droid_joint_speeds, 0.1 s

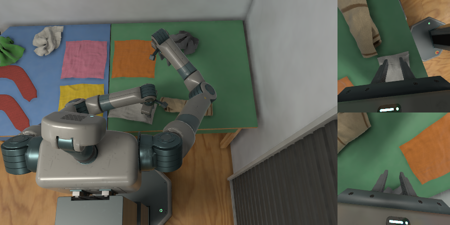R joints 48 26 -48 82 42 -99 -99, 687 -250 922, 10 -10 -99, 71 71 0, 43. L joints 39 -6 -77 89 37 -102 -26, 416 -160 849, 1 1 -100, -95 30 0, 42. Torso joints 875. Base. Camera -133 -239 2357, 34 -1 -94, -2 -100 1

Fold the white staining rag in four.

[0.00, 0.00, 0.00, 0.00, 0.00, 0.00, 0.00, 0.67, 0.09, 0.01, -0.10, -0.03, 0.11, 0.06, -0.39, 0.68, 0.000, 0.000, 0.000, 0.00]
